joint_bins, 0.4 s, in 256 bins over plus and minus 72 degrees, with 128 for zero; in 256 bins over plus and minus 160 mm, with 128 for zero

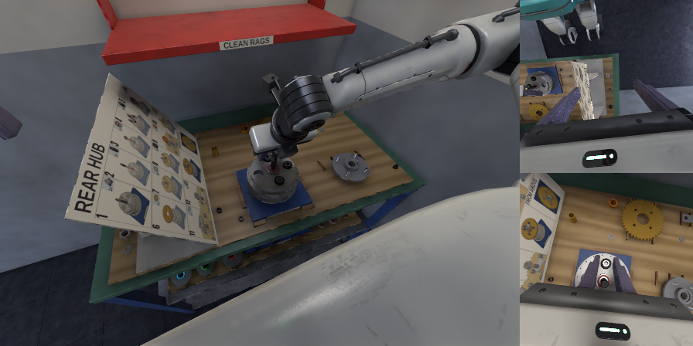R joints 109 50 -115 131 62 -73 -89, 464 -197 122, 49 -4 -87, -7 -100 0, 32. L joints 151 39 -120 96 136 -99 48, 386 212 382, 0 0 -100, 0 100 0, 128. Torso joints 338. Base. Head -24 52. Camera 139 -30 500, 57 -25 -79, -40 -92 0

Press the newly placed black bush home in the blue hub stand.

130 122 133 104 169 125 99 63 128 128 128 128 128 128 128 255 128 128 128 128 128 128
